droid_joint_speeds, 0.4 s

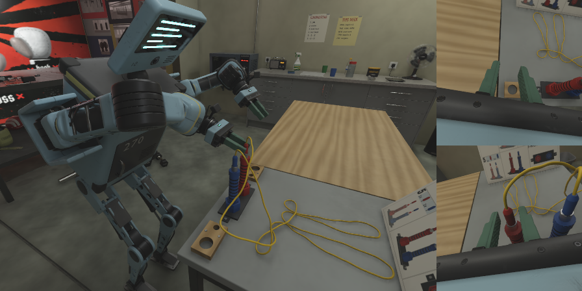R joints 142 3 -107 117 -142 98 118, 520 41 189, 94 1 -35, 1 -100 0, 31. L joints 146 66 -95 134 65 -73 -115, 516 250 237, 76 -9 -65, -14 -99 -2, 31. Torso joints 354. Base. Camera 721 -535 497, -41 80 -45, 89 46 1

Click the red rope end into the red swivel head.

[0.15, -0.04, 0.01, 0.12, 0.17, 0.05, 0.12, 0.72, 0.01, 0.00, 0.00, 0.00, 0.01, 0.00, 0.00, 0.72, -0.002, 0.000, 0.000, 0.000]
